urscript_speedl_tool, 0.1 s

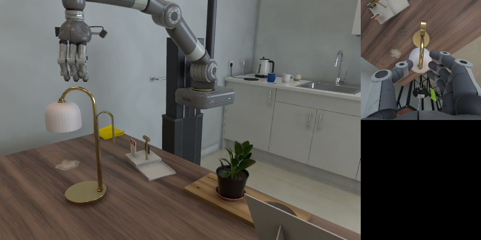R -352 134 964, -2 100 0, 5 0 -100, 38, tips 0 -32 176, 30 29 178, 0 29 178, -30 29 178. Base. Camera 616, 1 29 96, 100 -3 0

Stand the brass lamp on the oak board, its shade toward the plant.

speedl(in_tool([-0.014, -0.001, 0.001, 0.00, 0.00, 0.00]), a=5)
rq_move(191)
set_thumb([0.000, 0.000, 0.000])
set_index([0.000, 0.000, 0.000])
set_middle([0.000, 0.000, 0.000])
set_ring([0.000, 0.000, 0.000])
set_base([0.000, 0.000, 0.00])
